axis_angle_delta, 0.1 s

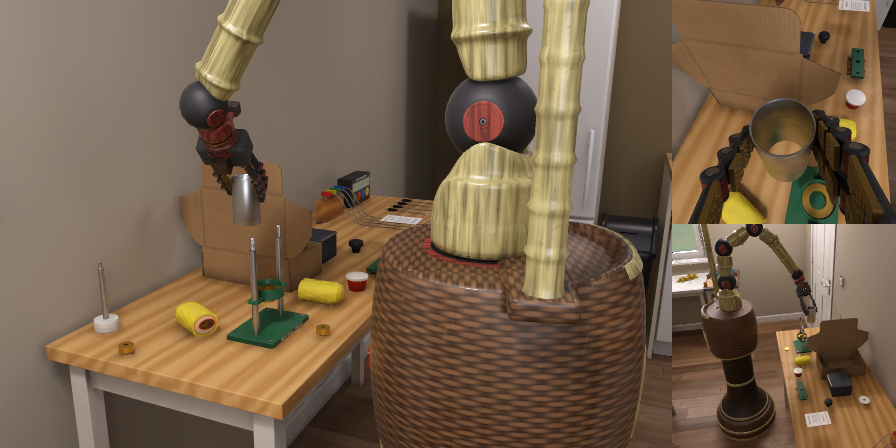R 511 -313 1160, 2 -74 -67, -100 -1 -1, 57. Base. Camera 82 918 1432, 18 -95 -26, -98 -19 -1

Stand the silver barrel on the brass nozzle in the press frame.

position: -3.7 3.4 1.2; rotation: 0.35 0.66 -0.66 0.8; gripper: 4.8
base: 0.0 0.0 0.0
